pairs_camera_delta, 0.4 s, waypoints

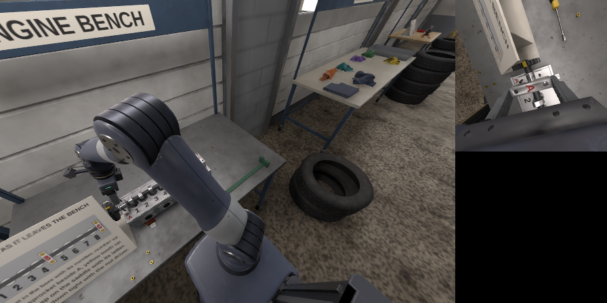R -449 167 597, -20 76 61, -60 -59 54, 75. Base. Head -40 48. Camera 778, 0 -67 -74

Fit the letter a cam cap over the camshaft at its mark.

position x=-8 y=+27 z=+18 rotation rx=+0.0 ry=-1.8 rz=-2.0 grip=-10 | head pan=+0.2 tilt=+0.0
